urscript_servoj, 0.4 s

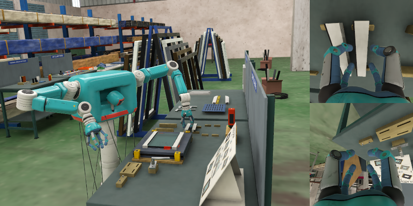R joints 55 85 -67 132 47 -63 30, 445 -343 176, 58 -2 -82, 59 70 40, 44, tips 0 -29 123, 28 0 123, 0 29 123, -29 0 123. L joints 49 99 -90 114 -102 44 -71, 302 519 38, 7 3 -100, -24 -97 -5, 57, tips 0 35 123, 35 0 123, 0 -36 123, -36 0 123. Torso joints 536. Base. Camera 1685 -1109 712, -71 67 -22, 69 72 -5
servoj([0.9577, 1.4887, -1.1711, 2.3122, 0.8141, -1.0913, 0.5155]) # right
rq_move(165) # right
set_thumb([0.000, -0.029, 0.123]) # right
set_index([0.028, 0.000, 0.123]) # right
set_middle([0.000, 0.029, 0.123]) # right
set_ring([-0.029, 0.000, 0.123]) # right
servoj([0.8604, 1.7213, -1.5773, 1.9891, -1.7870, 0.7659, -1.2469]) # left
rq_move(139) # left
set_thumb([0.000, 0.035, 0.123]) # left
set_index([0.035, 0.000, 0.123]) # left
set_middle([0.000, -0.036, 0.123]) # left
set_ring([-0.036, 0.000, 0.123]) # left
set_torso([0.536])
set_base([0.000, 0.000, 0.0000])

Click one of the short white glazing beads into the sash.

rq_move(166) # right
set_ring([-0.028, 0.000, 0.123]) # right
rq_move(164) # left
set_thumb([0.000, 0.027, 0.123]) # left
set_index([0.029, 0.000, 0.123]) # left
set_middle([0.000, -0.029, 0.123]) # left
set_ring([-0.029, 0.000, 0.123]) # left
set_base([0.000, 0.000, -0.0003])
